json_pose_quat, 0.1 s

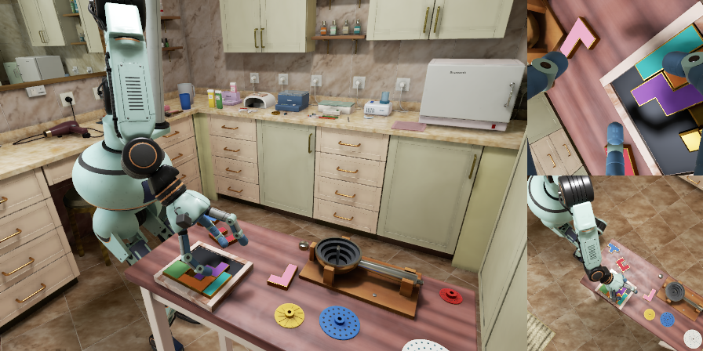R 491 -303 78, 60 10 -79, -78 -14 -61, 91, tips 0 -53 147, 46 27 147, -47 27 147. Base. Camera 798 -749 499, -38 82 -42, 91 40 -4
{"arm": {"position": [0.491, -0.303, 0.078], "rotation": [0.247, -0.723, 0.610, -0.210], "gripper": 0.091, "thumb": [0.000, -0.053, 0.147], "index": [0.046, 0.027, 0.147], "middle": [-0.047, 0.027, 0.147]}, "base": [0.000, 0.000, 0.000]}

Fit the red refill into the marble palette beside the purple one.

{"arm": {"position": [0.465, -0.253, 0.078], "rotation": [0.290, -0.814, 0.474, -0.166], "index": [0.046, 0.027, 0.146], "middle": [-0.046, 0.027, 0.147]}}
